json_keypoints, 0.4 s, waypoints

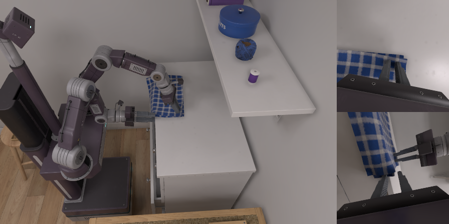R 418 58 870, 99 1 -14, 14 0 99, 30. L 554 96 881, 37 -8 -93, -20 -98 0, 16. Camera 454 -730 1842, 4 64 -76, 100 -6 0
{"right": {"points": [299.6, 57.0, 887.5, 414.8, 57.9, 845.4, 422.0, 58.1, 895.4]}, "left": {"points": [509.7, 105.6, 991.9, 549.9, 78.9, 880.6, 557.1, 113.7, 880.6]}}

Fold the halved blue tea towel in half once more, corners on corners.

{"right": {"points": [301.6, 57.0, 887.2, 416.9, 57.6, 845.7, 423.9, 57.7, 895.5]}, "left": {"points": [513.9, 105.0, 992.1, 554.3, 78.4, 880.9, 561.5, 113.2, 880.8]}}
